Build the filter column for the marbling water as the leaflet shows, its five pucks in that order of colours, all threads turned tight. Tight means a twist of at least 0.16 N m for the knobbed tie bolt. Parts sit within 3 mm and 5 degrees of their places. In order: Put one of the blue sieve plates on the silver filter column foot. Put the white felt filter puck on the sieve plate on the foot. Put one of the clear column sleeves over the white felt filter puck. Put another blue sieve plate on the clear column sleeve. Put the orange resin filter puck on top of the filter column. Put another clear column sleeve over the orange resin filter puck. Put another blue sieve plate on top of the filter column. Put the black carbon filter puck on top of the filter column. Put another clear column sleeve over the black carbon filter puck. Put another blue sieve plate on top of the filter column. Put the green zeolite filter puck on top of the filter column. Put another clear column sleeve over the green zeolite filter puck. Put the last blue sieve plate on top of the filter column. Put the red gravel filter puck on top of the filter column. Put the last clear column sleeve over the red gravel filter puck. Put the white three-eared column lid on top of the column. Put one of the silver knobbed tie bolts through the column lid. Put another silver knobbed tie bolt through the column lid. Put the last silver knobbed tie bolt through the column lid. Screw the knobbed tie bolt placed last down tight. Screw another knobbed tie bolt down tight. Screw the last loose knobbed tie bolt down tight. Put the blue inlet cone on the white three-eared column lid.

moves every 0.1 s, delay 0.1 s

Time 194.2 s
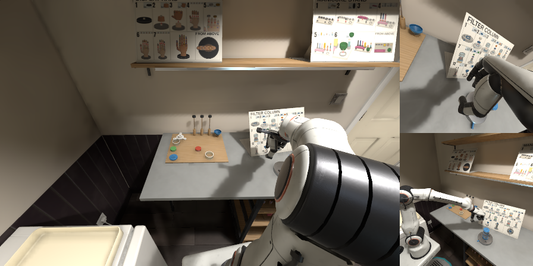C536 R589631389499600503541498591035t521527663i522606665m509562605r486557594l469556584e536536266

R443507514500506501500
R442508515500506501500
R442508516500506501500
R442508515500506501500
R442508515500506500500
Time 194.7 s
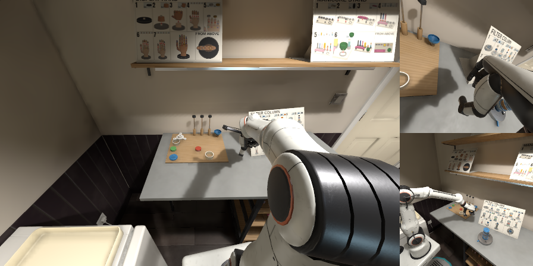C536 R558636397499600503552498586035t521527663i522606665m509562605r486557594l469555584e534536269

R442508515500506500500
R442508516500506501500
R442507516500506501500
R442507515500506501500
R441508515500506501500
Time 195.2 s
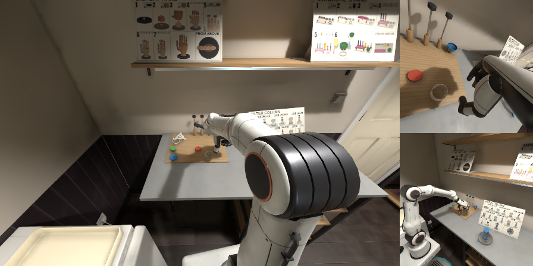C536 R526640406501600503562497578036t521527663i522606665m509562605r486557594l469555584e529538282

R442507515499505501500
R443507515499505501500
R443506515500506501500
R442506515500506500500
R443506515500505500500
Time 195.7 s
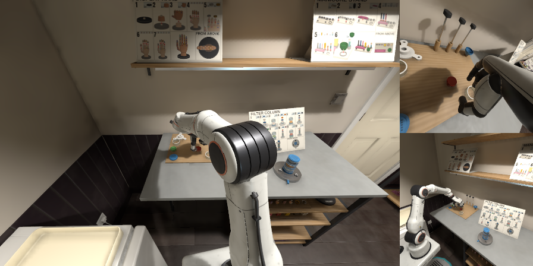C536 R494644414501600502571498570036t521527663i522606665m509562605r486557594l469555584e515547300

R442507515500506501500
R442507515500506501500
R446509514500505501500
R452510513500505501500
R464512510500504501500
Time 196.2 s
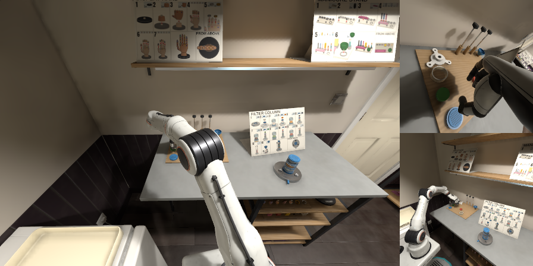C536 R461649423502600501579498561036t521527663i522606665m509562605r486557594l469555584e496566315

R478512506500502501500
R491507503
R498501502
hold
R501499500
